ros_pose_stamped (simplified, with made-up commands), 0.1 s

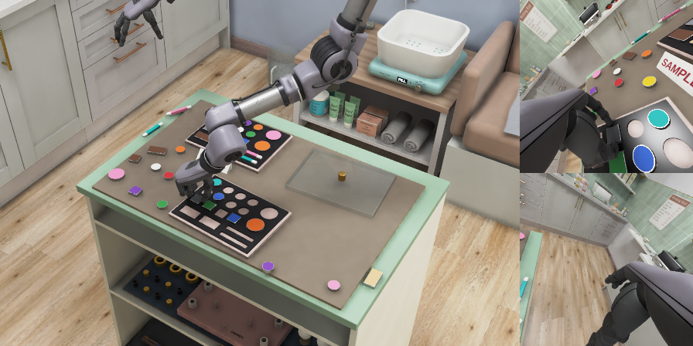R 544 -327 210, 0 0 -100, 100 0 0, 96, tips 15 -12 123, 26 105 124, 5 106 125, -16 106 122, -40 102 103. L 508 218 41, 0 7 -100, -80 60 4, 17, tips 15 -24 124, 22 -69 126, 5 -45 64, -12 -42 58, -28 -39 52. Base. Camera 725 1492 1222, -22 -73 -65, -96 29 0
right_pose: {position: {x: 0.5444, y: -0.3273, z: 0.2104}, orientation: {x: 0.707, y: 0.707, z: 0.000, w: 0.000}}
right_gripper: {position: 0.0960}
right_thumb: {thumb_x: 0.0150, thumb_y: -0.0121, thumb_z: 0.1231}
right_index: {index_x: 0.0259, index_y: 0.1054, index_z: 0.1244}
right_middle: {middle_x: 0.0050, middle_y: 0.1063, middle_z: 0.1253}
right_ring: {ring_x: -0.0161, ring_y: 0.1062, ring_z: 0.1217}
right_little: {little_x: -0.0397, little_y: 0.1020, little_z: 0.1032}
left_pose: {position: {x: 0.5080, y: 0.2184, z: 0.0411}, orientation: {x: -0.445, y: 0.895, z: 0.029, w: 0.017}}
left_gripper: {position: 0.0175}
left_thumb: {thumb_x: 0.0146, thumb_y: -0.0241, thumb_z: 0.1236}
left_index: {index_x: 0.0224, index_y: -0.0686, index_z: 0.1257}
left_middle: {middle_x: 0.0050, middle_y: -0.0446, middle_z: 0.0641}
left_ring: {ring_x: -0.0117, ring_y: -0.0420, ring_z: 0.0577}
left_little: {little_x: -0.0275, little_y: -0.0391, little_z: 0.0522}
base: {forward: 0.0000, left: 0.0000, turn_left: 0.000}

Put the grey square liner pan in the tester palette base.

right_pose: {position: {x: 0.5441, y: -0.3274, z: 0.2103}, orientation: {x: 0.707, y: 0.707, z: 0.000, w: 0.000}}
left_pose: {position: {x: 0.5025, y: 0.2237, z: 0.0556}, orientation: {x: -0.445, y: 0.895, z: 0.029, w: 0.017}}
left_gripper: {position: 0.0234}
left_thumb: {thumb_x: 0.0147, thumb_y: -0.0202, thumb_z: 0.1236}
left_index: {index_x: 0.0229, index_y: -0.0722, index_z: 0.1260}
left_middle: {middle_x: 0.0050, middle_y: -0.0446, middle_z: 0.0640}
left_ring: {ring_x: -0.0114, ring_y: -0.0413, ring_z: 0.0583}
left_little: {little_x: -0.0271, little_y: -0.0384, little_z: 0.0528}
base: {forward: 0.0000, left: 0.0001, turn_left: 0.000}
